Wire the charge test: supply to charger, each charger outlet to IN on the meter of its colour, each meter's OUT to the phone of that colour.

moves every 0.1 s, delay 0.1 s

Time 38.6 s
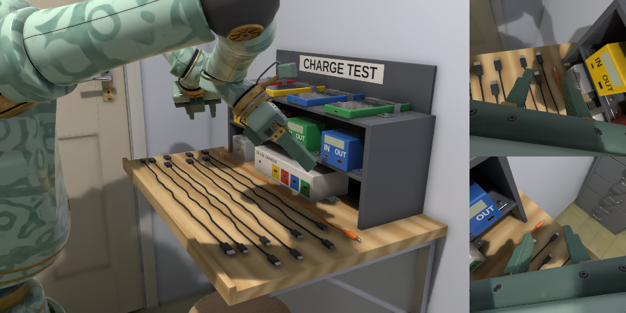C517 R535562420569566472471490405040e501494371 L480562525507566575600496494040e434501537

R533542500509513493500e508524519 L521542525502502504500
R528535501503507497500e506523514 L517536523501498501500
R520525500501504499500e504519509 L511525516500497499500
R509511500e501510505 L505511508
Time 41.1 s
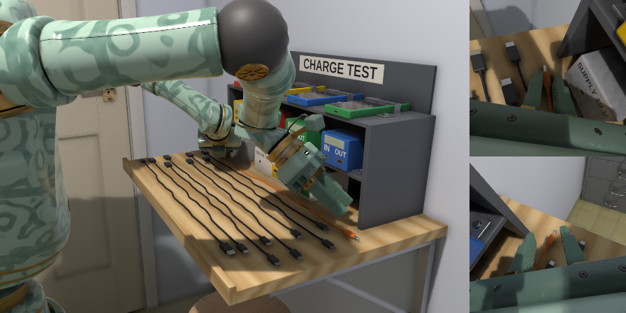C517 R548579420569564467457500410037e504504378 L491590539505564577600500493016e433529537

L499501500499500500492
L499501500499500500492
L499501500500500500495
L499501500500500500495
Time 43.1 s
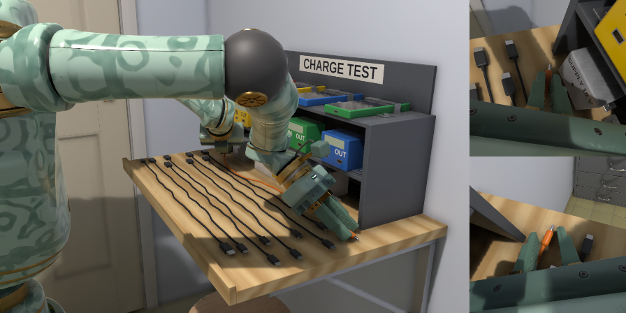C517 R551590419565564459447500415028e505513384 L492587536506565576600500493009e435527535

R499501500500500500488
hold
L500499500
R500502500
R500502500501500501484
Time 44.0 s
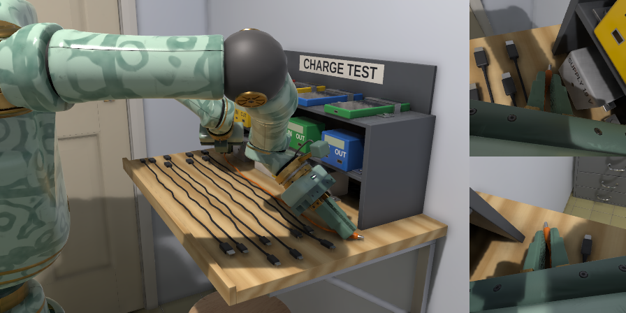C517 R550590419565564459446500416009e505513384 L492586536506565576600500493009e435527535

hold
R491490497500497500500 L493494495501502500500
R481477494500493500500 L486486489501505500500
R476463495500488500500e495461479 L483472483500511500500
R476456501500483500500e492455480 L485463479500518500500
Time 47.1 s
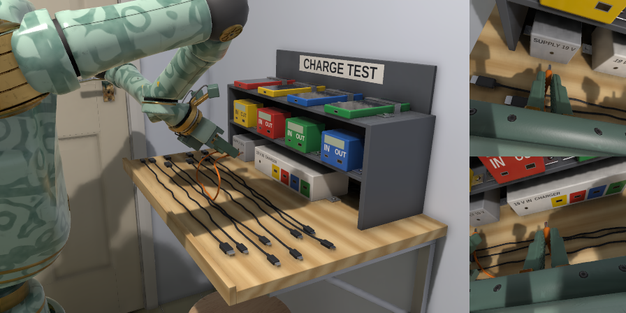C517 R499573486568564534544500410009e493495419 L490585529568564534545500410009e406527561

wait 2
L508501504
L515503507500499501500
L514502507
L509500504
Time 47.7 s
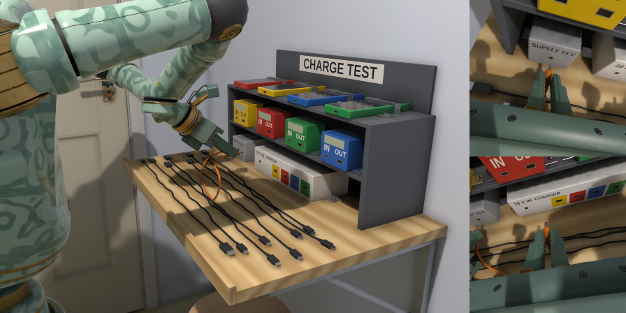C517 R499573486568564534544500410009e493495419 L494586531568565535545500411009e408527559

L508499504
L509499505
L511499506
L511500505
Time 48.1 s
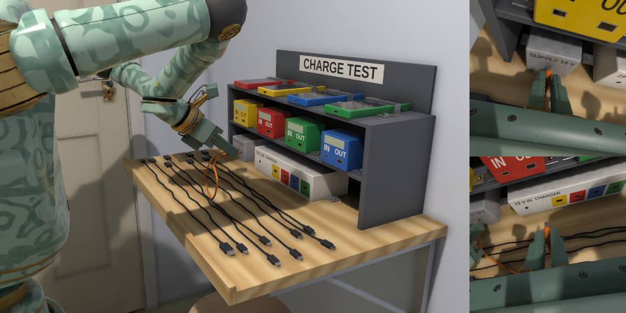C517 R499573486569564534544500410009e493495419 L497585532567565535545500411009e409526559

L508500504
hold
hold
L504500502
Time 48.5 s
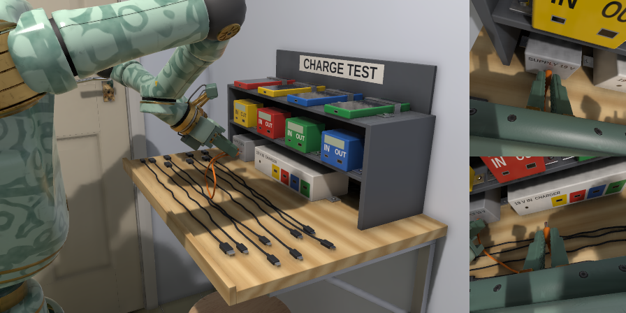C517 R498573486569564534544500410009e493495419 L498585533567566534545500411009e409526559

L501500500501500499510
L500500500
L499501499500500499500
hold
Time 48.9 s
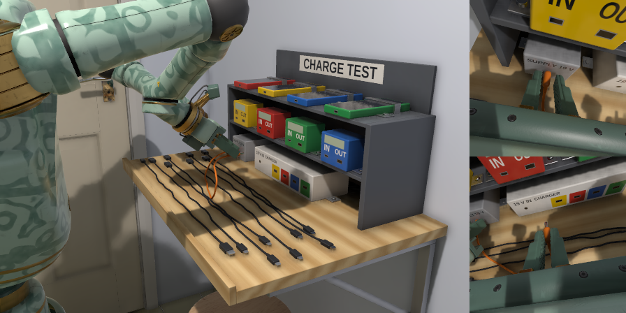C517 R499573486568565534544500410009e494495419 L498585533567565535545501411019e409527559

L498498499
R500500500 L490490496
R499500502 L480482492e491490507
R498501510 L468476493500498500500e485487510
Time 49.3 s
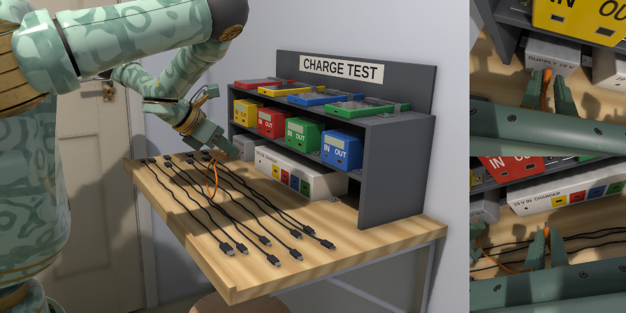C517 R499573486568564534544500410009e493495420 L495583531568565535545500411019e407525560

R498503519 L460474498500495500505e479488512
R499505521 L456477506500493500500e474490512
R501507519 L454481513500491500505e471491512
R508513520 L454485519500486500500
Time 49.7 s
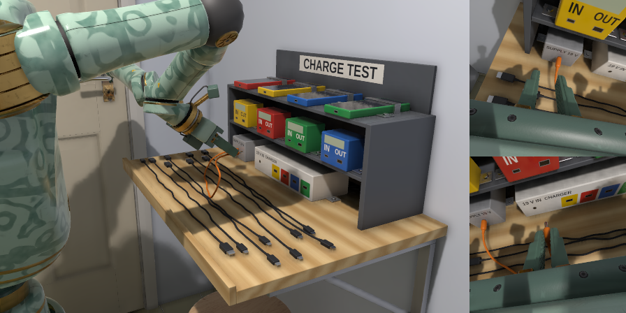C517 R499575494569565534544500410009e491499425 L478572532565565540552500414029e396520566

R515520521 L456489522500482500500
R516520517 L469494518500484500500
R514517510 L481498513501488501500
R508510504 L491499507501493501500
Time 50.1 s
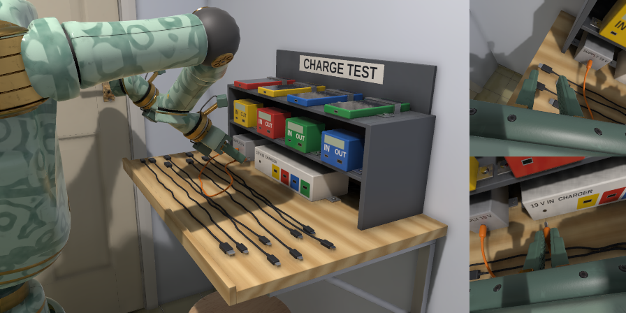C517 R505583502569565534544500410009e490508429 L462569540555564553569499428029e389519568

hold
L499499500500499500500
R500499499
hold
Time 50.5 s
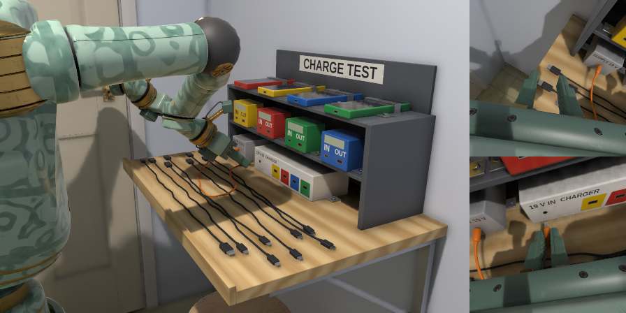C517 R506585503568564534544500410009e490509428 L461568541553564555572500431029e389519568

hold
hold
R499499500
hold
R499499500
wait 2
R504499501
R508498502500499500500
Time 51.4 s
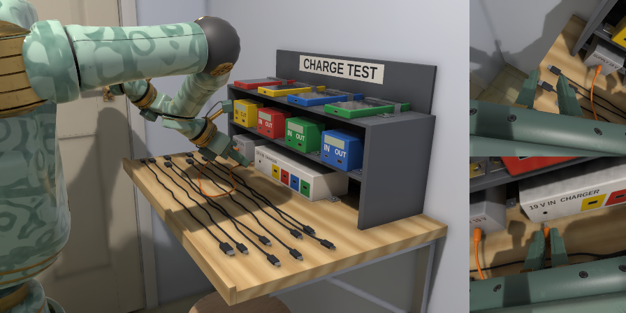C517 R506585503568564534544500410009e490509428 L461568541553564555572500431029e390519568

R509498502
R508499503
R508499504
R509499504e499500501
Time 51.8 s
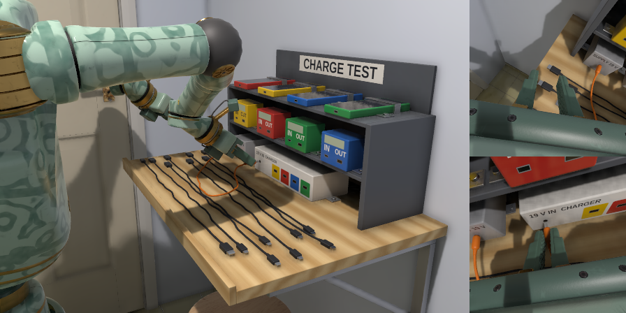C517 R510585504568565534545500411009e491510428 L461568541553564555572500431029e390519568

R510499505500500500500
R512499505
R511499505
hold
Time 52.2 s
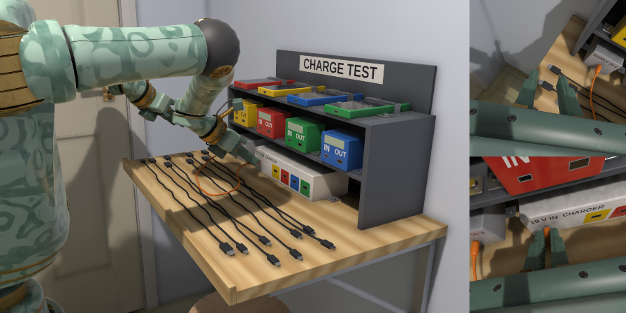C517 R512585505567566534545500411009e491510428 L460568541553564556572500431029e389519567

hold
R505499502
R503499501501500499510
hold
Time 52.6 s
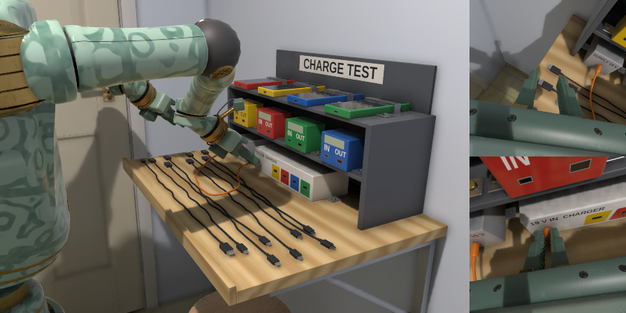C517 R512584505567566534545500411018e491510428 L461568541553564555572500431029e390519567

L500500500
hold
R497497498500500499500
R488488493 L499500499500499500500
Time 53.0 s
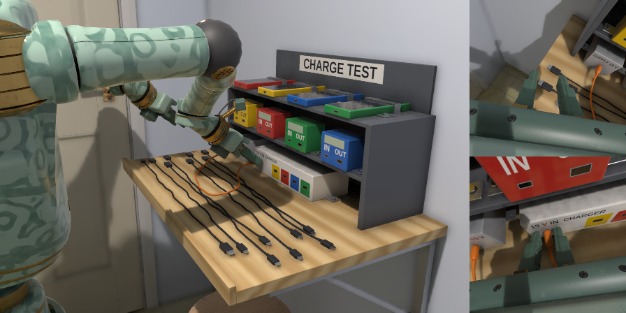C517 R513584505568565534545500411019e491510428 L461568541553564555572500431029e390519568

R479479486500502500503 L500500499500497500500
R476475471500508500500 L501500496500491500500
R478475458500514500505 L502500494500485500500
R486479447500518500500 L502499496500484500500
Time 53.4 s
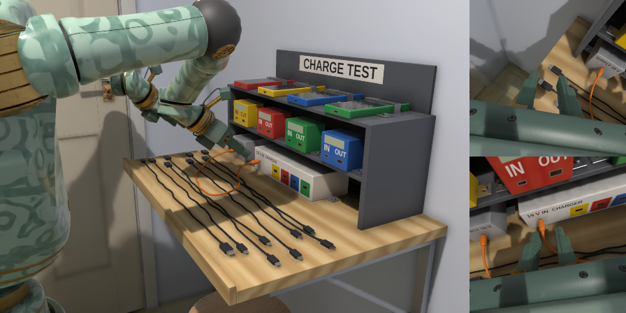C517 R503574494571565527535500406027e491499425 L461569540545564562581500441029e398519565

R494483440500520500500e501472486 L502499500500484500503
R504487439499521500500 L504500501500480500500
R512491442499520500504 L508501500499476501500
R518496447499519500500 L513500497499474501500
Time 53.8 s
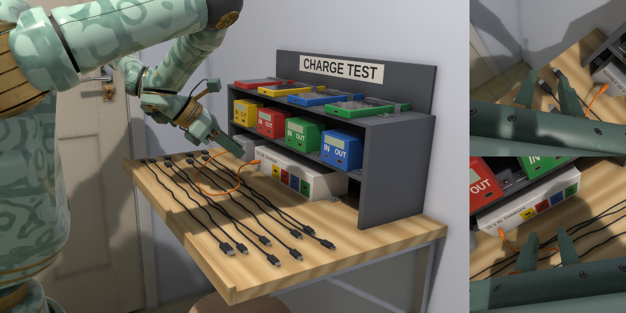C517 R504568468576565505507500400031e493489417 L463569540525565572595501467032e412514559

R520498452500518500500 L514500494500475500500
R524498452500521500500 L511499489500484500500
R529499451499525500504 L508499485500494500503
R530500450499526500500 L506500486
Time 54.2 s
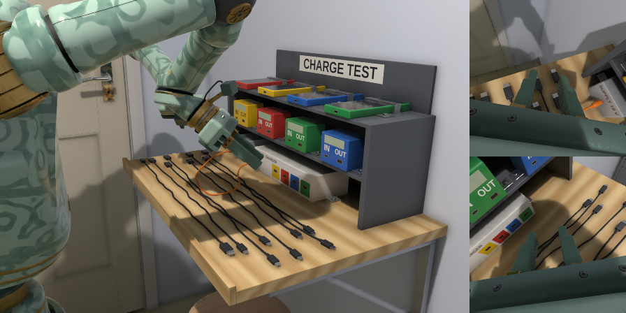C517 R515568448574565481476500403035e497488405 L469569536506564577600501492035e425507548

R529501450499525500500 L505500489
R528500451500523500500 L505500492499498500500
R526500454500520499500 L506500495500493500500
R522503462499517499500 L510503494500485500500
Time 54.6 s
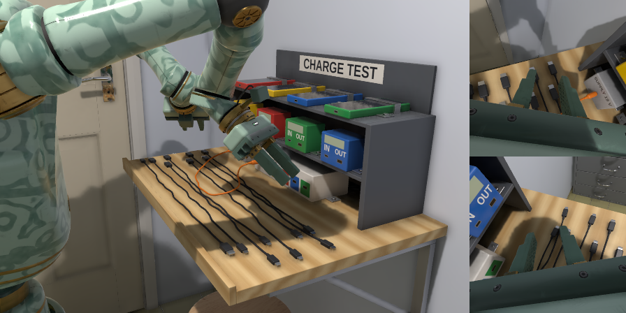C517 R527568426563565457444500417035e500490393 L471569532502564577600501497035e430505543

R518507471500516500500 L515507492500477500503
R515513478500517500500 L517514493499474500500
R513519483500518499500 L515519495499475499500
R510521490500516499500 L510522499500480499500
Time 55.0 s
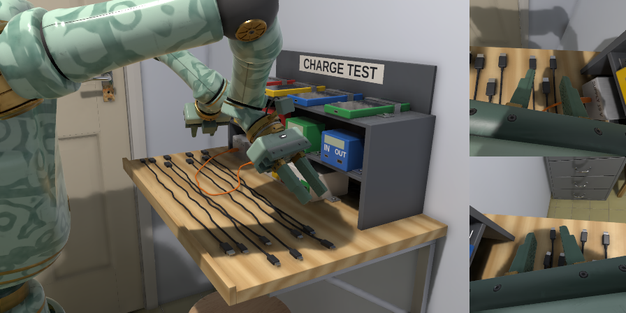C517 R535574416550565442424500435035e502496390 L478575530475564572594500533038e440508529

R506519496500513499500 L506520502500486500500
R502511499500507499500 L502512502500493500500
R500503500500502500500
hold
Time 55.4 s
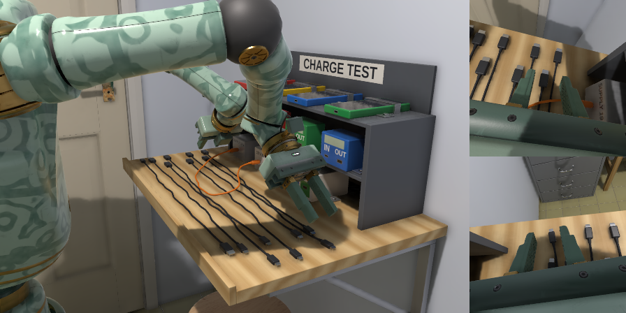C517 R537580415542564436417500445035e503501393 L480580530465564569589500545038e443513525

L499500500
R500500500500500500483 L499501501500500500483
R501503497 L498505504
R501507495 L496510506e496512507
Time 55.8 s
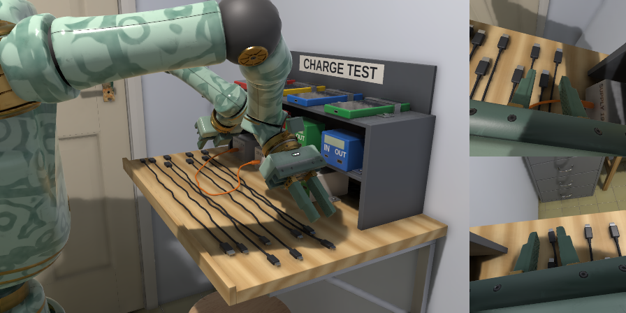C517 R537580414542564436417500445018e503502393 L480581531465564569589500545021e442514525

R502510495 L496514506500501500500e496515507
R502511496 L497516504
R502512497 L499514502
R501511498 L499511501
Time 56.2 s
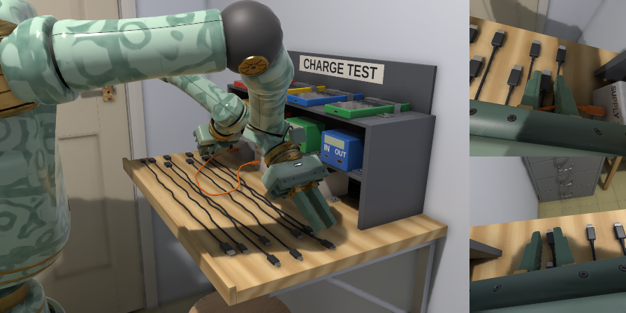C517 R538586412542564436417500445018e504505392 L479588533466564569590500544021e441520527

R500509499 L498507499
R500508500 L497503499
R499507500 L497503499
R499507500 L498505499
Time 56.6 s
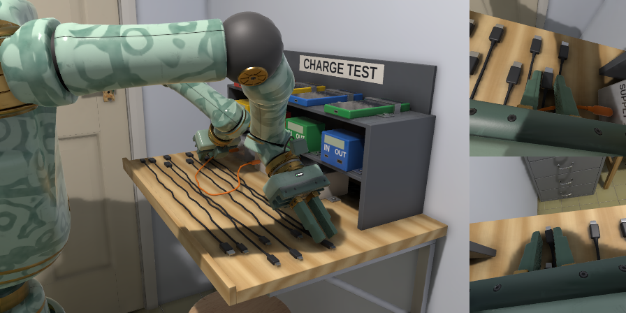C517 R538590412542564436417500445018e504508393 L478590533466564569590500544021e441521527

L498505499
R500501500500499500500
R500502500500499500481 L498504499498500500479
hold
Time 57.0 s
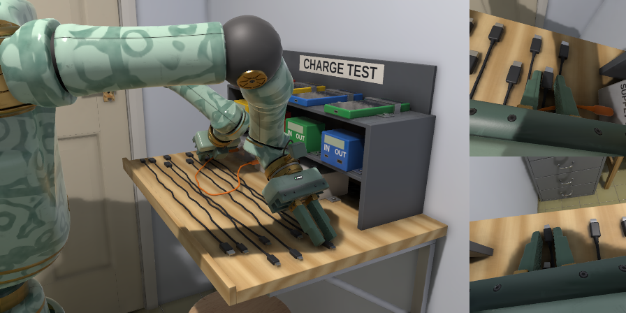C517 R537590412542564436417499445011e504509393 L478590533467564570590498544015e441522527

hold
R502502501501500500500
hold
hold
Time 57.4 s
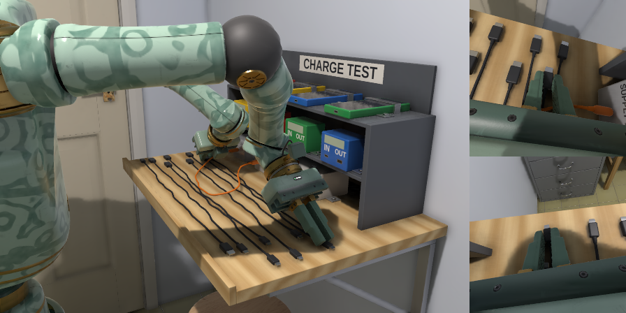C517 R538590412542564436417500445011e504509393 L478590533467564570590498544014e441522527

R501485501501497500500 L498489498499501502500
R498467501501495500500 L498472497499503502500
R489452498500494501500 L493455493499507500500
R478449494499492501500 L484450487500510500500
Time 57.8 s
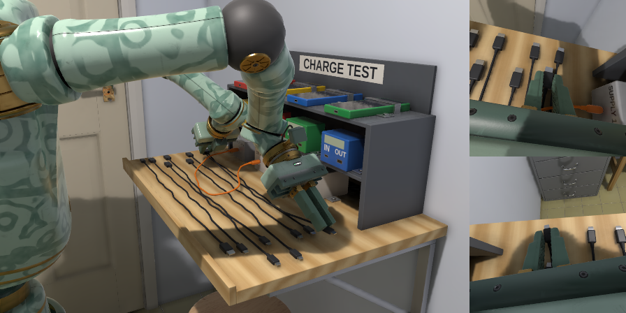C517 R536578412546565440421500439011e503499388 L477579531471565571592500538014e440511530

R467456489499491500500 L472456480500512501500
R458466484499491500500 L462465474500513501500
R453470482499491500500 L457469472500514501500e488460502
R454470484499490500500 L456470471501515501500
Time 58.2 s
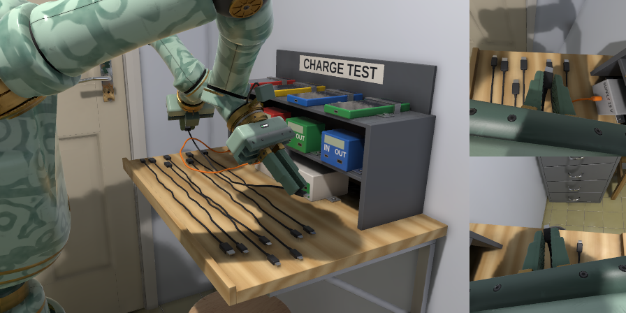C517 R519561406555565447431500428011e498483378 L463563521486565575598500518014e435492532

R464471491499488501500 L460471469500515500500
R478473500500485501500 L467475469500516501500
R499480512500480500500 L485484472501517501500e500477480
R515488523499476500500 L504493475500517501500e505491481
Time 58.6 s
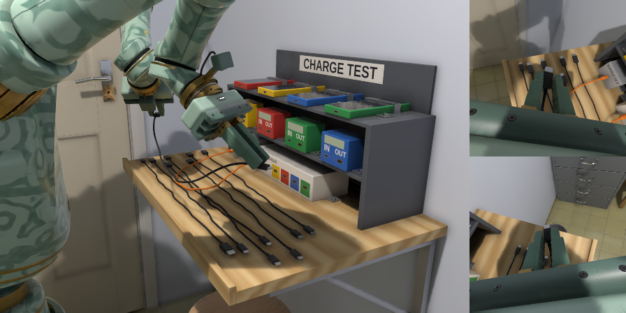C517 R510550407566565462451500413011e493474371 L450552508505564577600500493014e433478525

R520495525499476500500 L522501476500517501500e511508487
R517498522500479500500 L534506476500519500500
R512499517501483500500 L542508472500523499500
R508499513501486500500e499503492 L547509467499526499500e515531495
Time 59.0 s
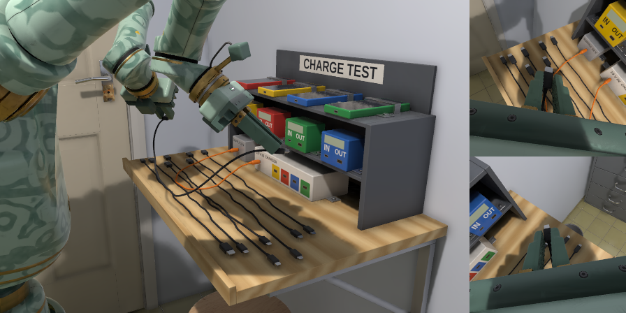C517 R517549416575565485480499402011e492474366 L463554497526564572593501465014e438485520

R507499511500488500500e498501491 L550511465499528499500e514540499
R506500511500488500500 L551511466500528499500e512546502
R506501511500487500500 L550511467500527499500e509550503
R506499512500485500500 L546509468500525498500e505553504
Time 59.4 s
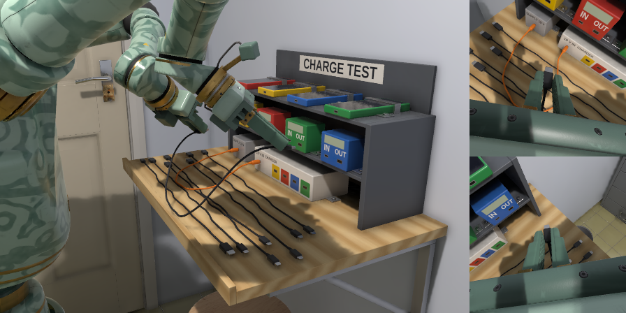C517 R520549421576565499499499400011e491476362 L485559482552565555572501431014e444503520

R504500516500480500500 L538509475500521498500
R504501520500476500500e501525468 L533511482500517499500
R506503521501475500500e501536467 L536520488500515499500e496544501
R509505519501477500500e500535472 L540530493500513499500e495540500
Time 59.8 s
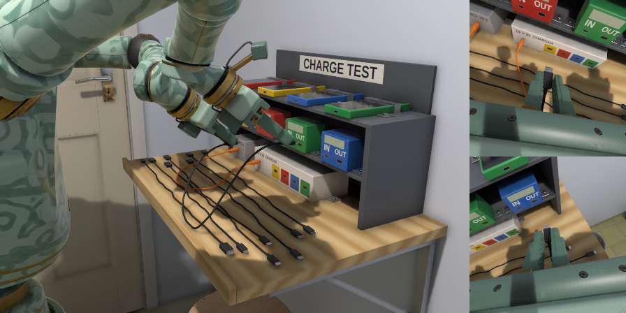C517 R523550430572565524532500405011e491485351 L502565473565565540551501414014e444523520

R509505514500485500500e501524484 L539539503499508499500e495529498
R507504508e503515494 L535543511499504499500
R504502503e502506498 L527537513
L519528510500501499500
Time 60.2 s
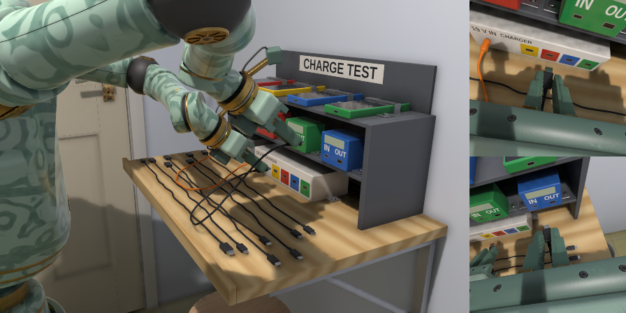C517 R526551434568565534544500410011e492492347 L517582476568565535545500411014e442533518

R500500500 L509514505
L502504502
hold
hold
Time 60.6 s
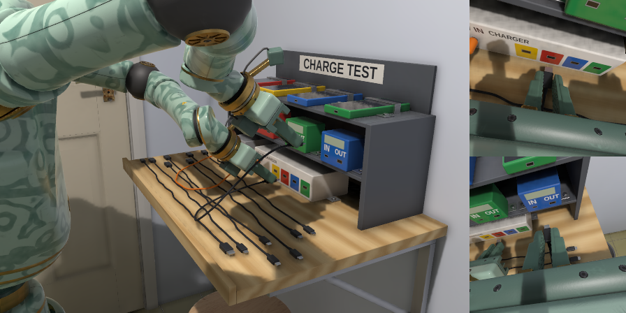C517 R526551434568565534544500410011e492492347 L519586478568564534545500411014e442534518

hold
hold
R499499500 L505497502
L510496504501501500500
L509497504
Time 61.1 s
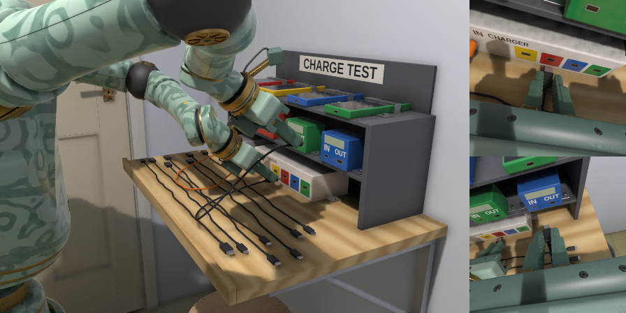C517 R526551434568565533544500410011e492492347 L522585479568564534544501410014e443534517

L507498504
L508499504
L508500504
L510500506
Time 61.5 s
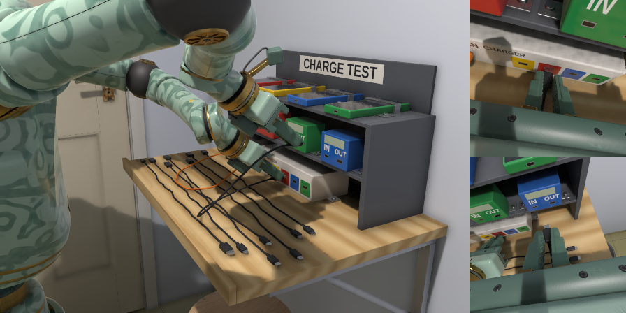C517 R526551434568565534544500410011e492492347 L524585480568565534544501410014e443533517

L512500507
L512500507
hold
hold
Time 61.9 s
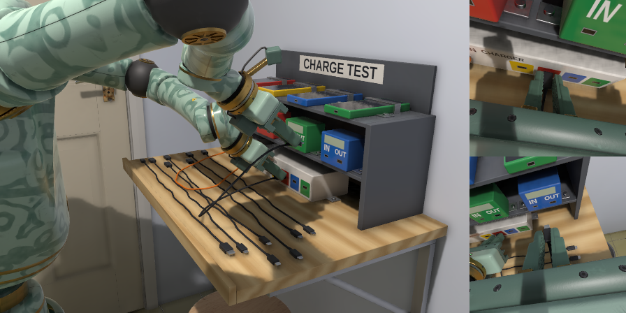C517 R526551434568565534544500410011e492492347 L525585480567566534544501410014e443533516

L505500503
L503500502501500498510
L503500502501500498509
L499499500500500499500
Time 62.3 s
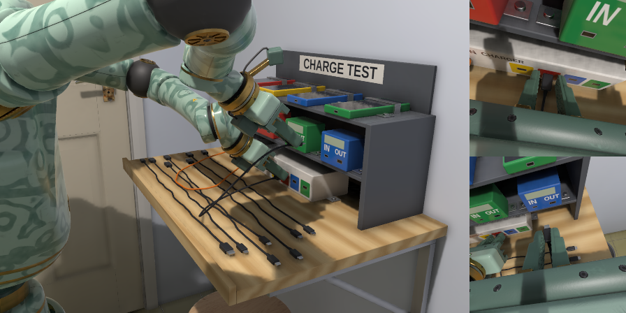C517 R526551434568565533544500410011e492492347 L526585481568565535544501410024e443533516

R499499501 L488489495
R497499505 L478480493
R490500520 L469475502500499500500
R483501536 L464474516500498500500e490487530
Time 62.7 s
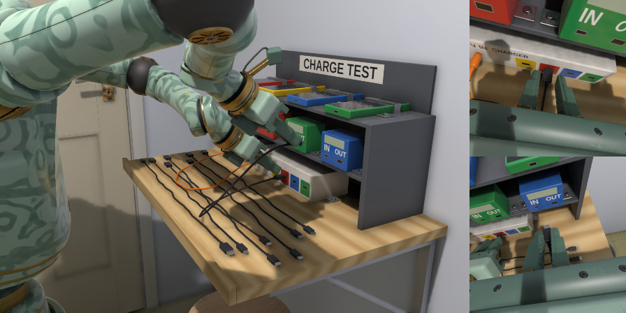C517 R525551437568565534544500410011e494491352 L518578480568564534544501410023e442531522

R480501545500499500500 L464476531500497500500
R479501546e511490557 L464479539500497500500
R479501546e507490558 L464480541500496500500
R479501546e503493556 L464480542501496500500
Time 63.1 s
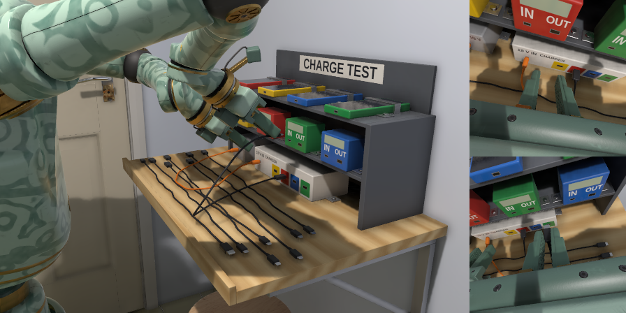C517 R516552457568565534545500410011e499486377 L502568495567564537548500412023e433525539

R480501545501500500500e499498554 L465480542501496501500
R480501545 L464480543501496501500
R479500545 L464480543
R479500545 L464479542500497500503
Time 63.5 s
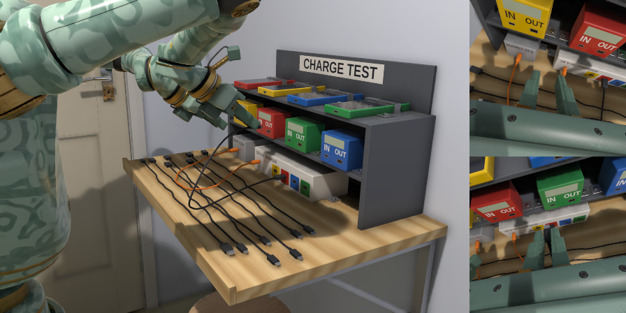C517 R507553477568565534544500410011e498486400 L487560513565564540552501414023e417519555

R481501543e487502544 L464480541500495500500
R485504540e482498543 L463481542501494501500
R496510537e486504535 L462484542501489501500
R506517533 L462487541500485500503
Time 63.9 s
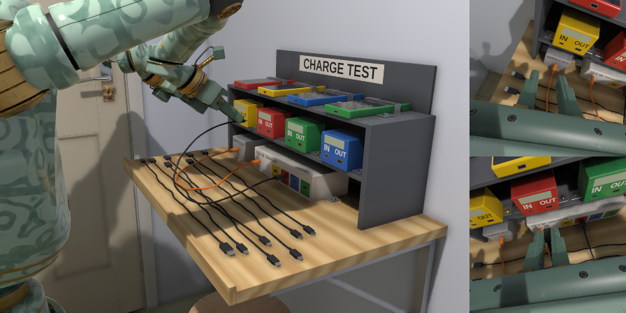C517 R502555495568565533544500410011e491487419 L471552531561564547560501420026e397514565

R514519523 L471493530500485500500
R516516513 L481496517500488500500
R512509504 L490498507
L496499502501498501500
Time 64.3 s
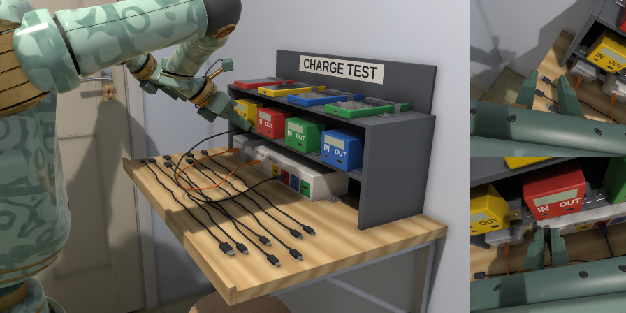C517 R507562503568565534544500410011e491495423 L462550540553564555572500431029e390511568

hold
L500500500
hold
hold
